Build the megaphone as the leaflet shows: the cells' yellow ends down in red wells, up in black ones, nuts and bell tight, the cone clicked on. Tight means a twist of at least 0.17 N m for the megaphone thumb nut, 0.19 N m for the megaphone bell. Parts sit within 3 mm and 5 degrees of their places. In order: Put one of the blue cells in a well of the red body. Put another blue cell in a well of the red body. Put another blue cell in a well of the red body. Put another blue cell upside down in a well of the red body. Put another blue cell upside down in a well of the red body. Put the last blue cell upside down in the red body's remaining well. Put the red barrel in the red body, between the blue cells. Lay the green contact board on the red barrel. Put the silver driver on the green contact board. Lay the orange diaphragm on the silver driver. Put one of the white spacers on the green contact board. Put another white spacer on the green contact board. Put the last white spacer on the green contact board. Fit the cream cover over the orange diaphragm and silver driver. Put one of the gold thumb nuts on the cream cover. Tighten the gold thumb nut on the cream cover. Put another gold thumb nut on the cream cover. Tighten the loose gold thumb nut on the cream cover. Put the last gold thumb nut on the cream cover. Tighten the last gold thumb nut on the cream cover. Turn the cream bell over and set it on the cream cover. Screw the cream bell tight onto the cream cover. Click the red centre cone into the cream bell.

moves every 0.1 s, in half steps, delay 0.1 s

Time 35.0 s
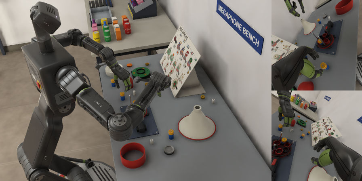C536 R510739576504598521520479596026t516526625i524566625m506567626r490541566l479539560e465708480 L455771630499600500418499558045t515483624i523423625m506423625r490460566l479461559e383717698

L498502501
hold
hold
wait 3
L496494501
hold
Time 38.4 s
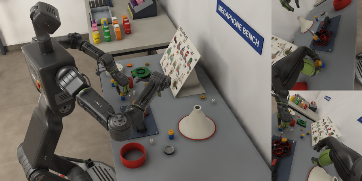C536 R510739576504598521520479596026t516526625i524566625m506567626r490541566l479539560e465708480 L454779630499600499418500557019t516471624i523437625m506437626r490459558l479459552e381721697

L498470499r499499499l500499499
L498440499e508466510
L499410496500498500500e513452512
L504394486500492500500t500486496m499507497r500499499e526450505
L515396454500480500500t501484495i499507498m499508496e556460484
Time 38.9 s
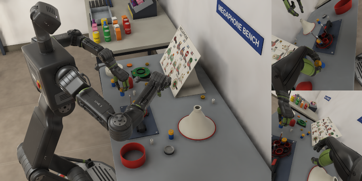C536 R510739576504598521520479596026t516526625i524566625m506567626r490541566l479539560e465708480 L455765629499600499417500556019t516471624i523437625m506437626r490458557l478458551e384712699

L525410422500466500500t501483495i499508498m500509496r500498499e591472456
L534428397500456500500e615480428
L539444386500452500500e624482403
L540458382500448500500e619484383
L537478386500450500500e603488373
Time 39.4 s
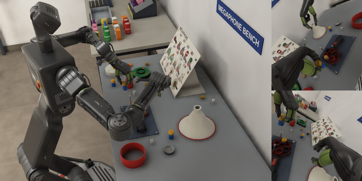C536 R511739576504598521520479596026t516526625i524566625m506567626r490541566l479539560e465708480 L464745605499600500403499523018t516471624i523438625m507437625r490457556l478458551e413706678

L524520419500464500500
L510562457498480499500
L502578486
L498574499501498498500
L495564503
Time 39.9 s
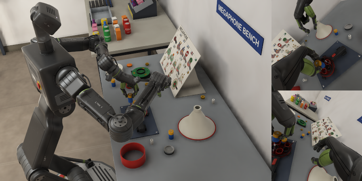C536 R510739576504598521520479596026t516526625i524566625m506567626r490541566l479539560e466708480 L469756590499600499400499500018t516471624i523438625m507437625r490457556l478458551e420714664

L496554499
L498530499
L496508499
hold
hold
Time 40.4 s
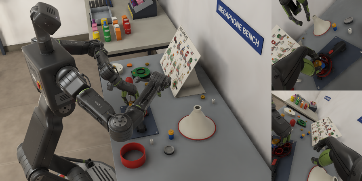C536 R510739576504598521520479596026t516526625i524566625m506567626r490541566l479539560e465708480 L469766590500600500400500500018t516471624i523438625m507437625r490457556l478458551e419719663

hold
L498500501
L498504501499500498500
L498506501499500496500
L498506499
L498508499501500498500
